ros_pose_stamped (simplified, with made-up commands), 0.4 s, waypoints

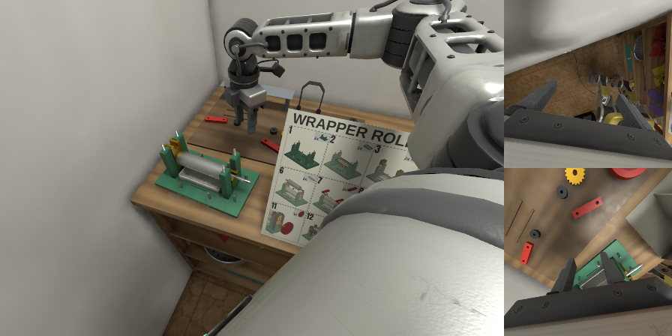R 467 -335 957, 1 -1 -100, -100 8 -1, 46. L 263 307 1148, 0 0 -100, 0 -100 0, 110. Base. Head -40 51. Camera 98 -49 1343, 48 -40 -78, -64 -77 0
right_pose: {position: {x: 0.4672, y: -0.3354, z: 0.9571}, orientation: {x: 0.679, y: -0.735, z: 0.004, w: 0.000}}
right_gripper: {position: 0.0457}
left_pose: {position: {x: 0.2629, y: 0.3070, z: 1.1485}, orientation: {x: 1.000, y: 0.000, z: 0.000, w: 0.001}}
left_gripper: {position: 0.1100}
base: {forward: 0.0000, left: 0.0000, turn_left: 0.000}
head: {pan: -0.698, tilt: 0.889}

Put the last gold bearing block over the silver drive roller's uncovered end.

right_pose: {position: {x: 0.3830, y: -0.4472, z: 0.9296}, orientation: {x: 0.529, y: -0.849, z: 0.005, w: -0.002}}
left_pose: {position: {x: 0.2628, y: 0.3071, z: 1.1485}, orientation: {x: 1.000, y: 0.000, z: 0.000, w: 0.000}}
